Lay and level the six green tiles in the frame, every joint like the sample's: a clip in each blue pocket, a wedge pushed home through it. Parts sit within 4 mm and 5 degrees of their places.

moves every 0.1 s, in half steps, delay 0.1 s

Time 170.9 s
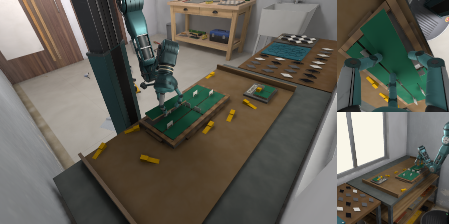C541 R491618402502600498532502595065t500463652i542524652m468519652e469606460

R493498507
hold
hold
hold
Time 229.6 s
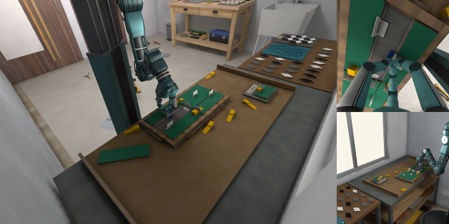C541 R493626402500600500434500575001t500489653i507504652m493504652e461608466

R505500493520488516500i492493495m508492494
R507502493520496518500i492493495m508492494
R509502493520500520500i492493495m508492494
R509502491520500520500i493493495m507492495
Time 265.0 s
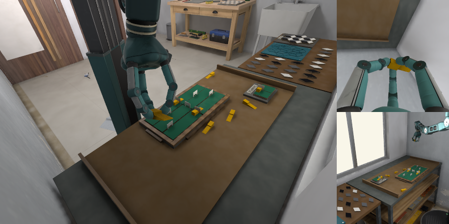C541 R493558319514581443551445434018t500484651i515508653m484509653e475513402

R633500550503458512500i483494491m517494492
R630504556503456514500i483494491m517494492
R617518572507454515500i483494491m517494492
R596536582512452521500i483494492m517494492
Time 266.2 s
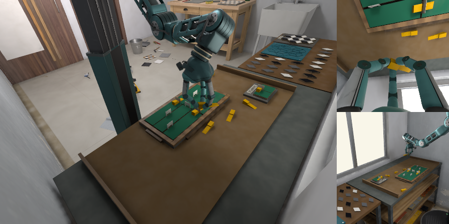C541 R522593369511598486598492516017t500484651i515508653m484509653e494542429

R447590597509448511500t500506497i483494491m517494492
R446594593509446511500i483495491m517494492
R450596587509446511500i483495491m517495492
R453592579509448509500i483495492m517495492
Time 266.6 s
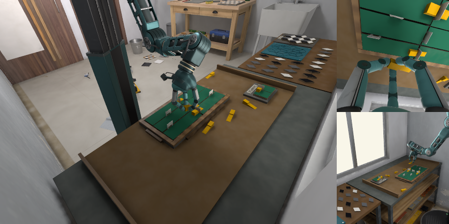C541 R510612389506600495586498551018t500484651i515508652m484509653e482561448

R464574564509460505500i483495492m517495492
R474556547506474503500i483495492m517495492
R486530525504488502500i483495492m517495492
R495512509i483495492m517495492
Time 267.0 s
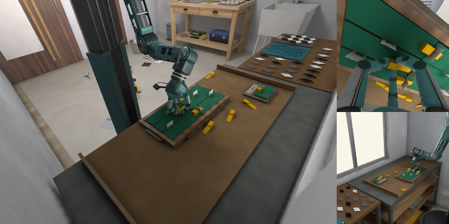C541 R503627401502600502570498571018t500484651i515508652m484509653e472568462

R500500500500500500500i483495492m517495492
Ri483495492m517495492
Ri483495492m517495492
R500500500i483495492m517495492
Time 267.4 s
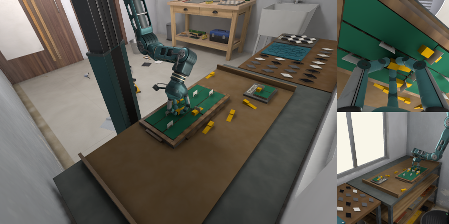C541 R503627401502600502570497572018t500484651i515508652m484509653e471569463

Ri482495492m517495492
Ri482495492m517495492
Ri482495492m518495492
Ri482495492m518495492
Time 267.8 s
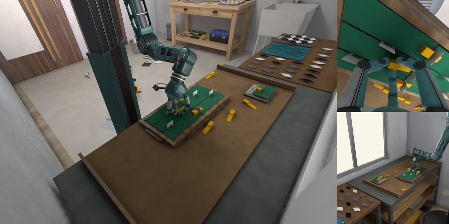C541 R503627401502600502570497571018t500484651i515508653m484509653e471569463

Rt500506498i482495491m518495492
R502500504502502500500i482495491m518495492
R507502505504502502500i482495491m518495492
R509504507504502502500i482495491m518495491
R509502507502502502500i482495491m518495491
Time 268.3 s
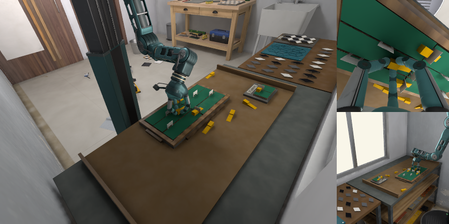C541 R504627402502600503571497571018t500484652i515508653m484509653e472569462

R509500509i482495491m518495491
R509498509i482495491m518495492
R509500509i482495491m518495492
R509500507i482495491m518495492
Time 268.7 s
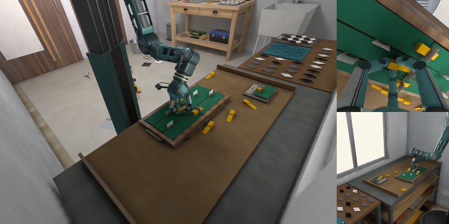C541 R505628404501600504571497570018t500484652i515508653m484509653e473568462

R509502507i482495491m518495491
R509502507i482495491m518495491
R509502509i482495491m518495491
R509502509i482495491m518495492
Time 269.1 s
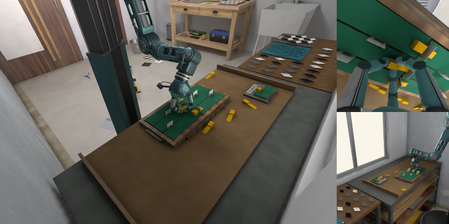C541 R507628405501600504571497570018t500484652i515508653m484509653e473568462

R509502509i482495491m518495492
R509502509i482496491m518495492
R509502509t500505497i482496491m518495492
R509502509i482496491m518495491
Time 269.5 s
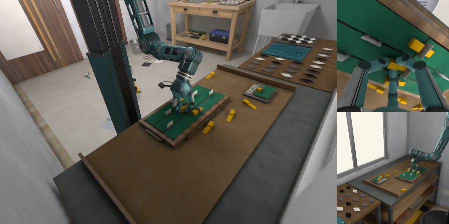C541 R509628407501600504571497570018t500484652i515508653m484509653e474568463

R509500511i482496491m518495491
R509500511i482496492m518495492
R509500509i482496491m518496492
R509502509i482496491m518496492
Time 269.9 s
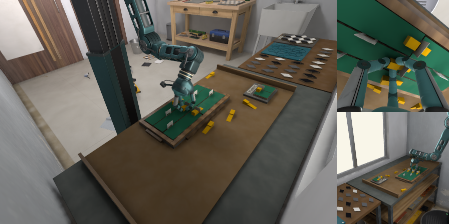C541 R510628409501600504571497570018t500483651i515508653m484509653e474568464

R511500509i482496491m518496492
R509500507i482496491m518496492
Ri482496491m518496492
Ri482496491m518496492
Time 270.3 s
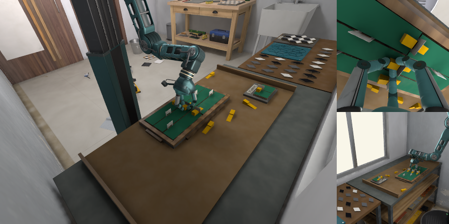C541 R512628410501600504571497570018t500483651i515508653m484509653e474568464

Ri482496491m518496492
Ri482496491m518496492
R500500500t500511495i475492486m525492486
R493500495t500518491i468487478m532487478
R491500489i467487477m533487478
R491500491t500517491i467487477m533487478
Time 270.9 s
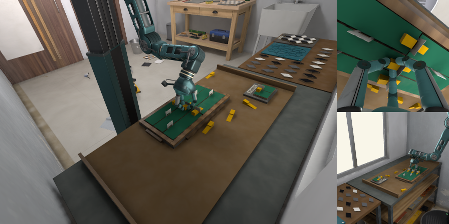C541 R512628410501600504571496570016t500485651i514508652m485509652e474568464

Ri467487477m533487478
Ri467487476m533487477
Ri467487476m533487477
R498500498500500500500i466487477m533487478
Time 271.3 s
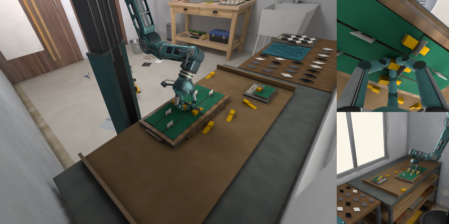C541 R511628410501600504571496570016t500485651i514508652m485509652e474568464

Ri466487477m533487478
Ri466487477m533487478
Rt500515492i466487477m533487478
Rt500511494i476489485m524489486
Rt500503499i492497497m508497497
Rt500499500i501500500m499500500
Rt500499500
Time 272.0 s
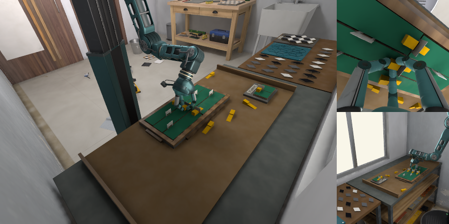C541 R511628410501600504571496570018t500484651i515509653m484509653e474568464

R500502498t500498499i501501499m499501499
Rt500497500m499501500
Rt500493501i506503500m495503500
Rt500487501i512507500m490506500
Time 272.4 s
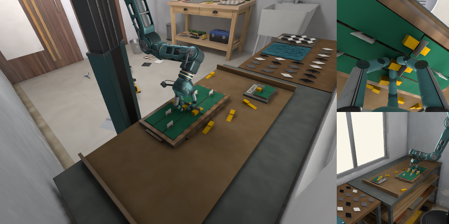C541 R511629409501600504571496570023t500482651i517510652m482510652e474568464

Rt500486501i514508500m489506500
Ri509505500
Rm492505500
R502500504i505503501m492505501
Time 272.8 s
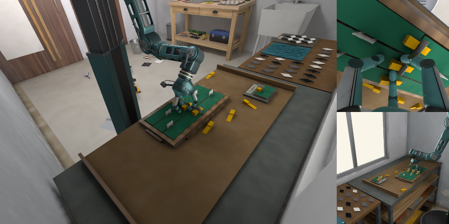C541 R511628409501600504571496570044t500467652i526515652m476514652e474568464

R502500504t500499500i506503501m491505501
R502498502i507504501m491505501
R500496500m490506501
R502490502i507504501m491505501
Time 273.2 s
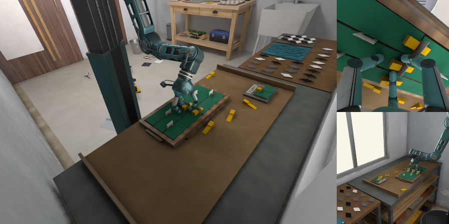C541 R511628409501600504571496570048t500466652i527516652m473516651e474568464

R502486504i506504501m492505502
R502480504
R502476500500498500500i499499500m497502501
R505468493500488498500i497498500m500500501
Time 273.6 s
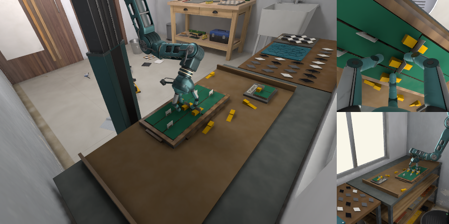C541 R511625409501600504571496570059t500466652i534519653m465520653e474568464

R513466487502476496500i496498500m505497500
R531474471503458494500m506497499
R550484457503444492500
R561494448503434490500
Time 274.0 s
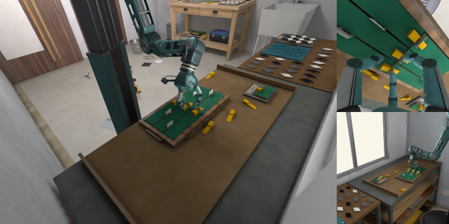C541 R515619405503600506554493584053t500466652i530517653m469518653e475568462

R565498446503432488500
R565500446501430486500
R563500446499430484500
R560500450499434484500
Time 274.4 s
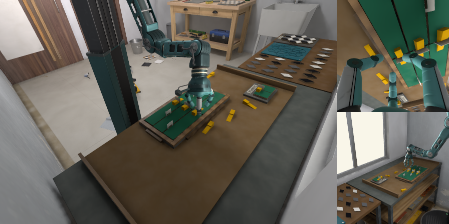C541 R527619396507599511514488598052t500466652i530517653m470518653e480564455

R554504455499442484500
R539512466499458488500
R524518480499474492500
R511514493499488494500
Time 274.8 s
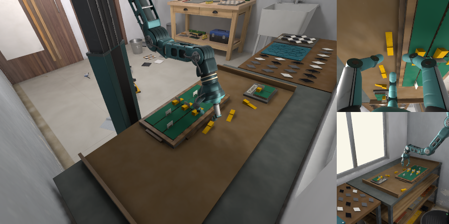C541 R538620386511598514471490595052t500466652i530517653m470518653e484559446

hold
hold
R500500500500500500500
hold
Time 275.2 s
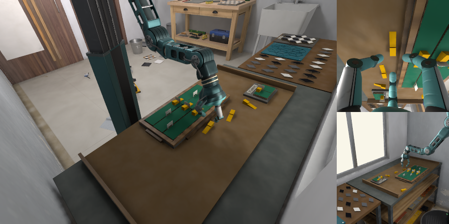C541 R539621386513598514468491594052t500466652i530517653m470518653e485558445

R500500500
hold
hold
hold
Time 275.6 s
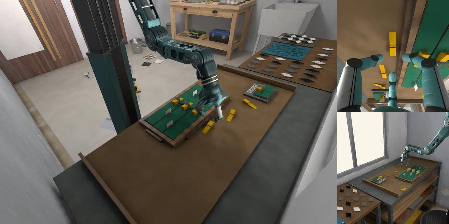C541 R539621386512598514468490594052t500466652i530517653m470518653e485558445

hold
R500486496492494505500
R497478492483488510500
R497500492471478517500
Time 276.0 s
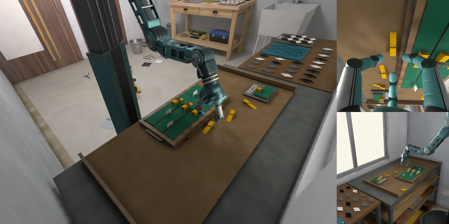C541 R539620385510599511465493593052t500466652i530517653m470518653e485559445

R498534496464472523500
R500554500464472525500
R500556502468476523500
R500550500481486514500
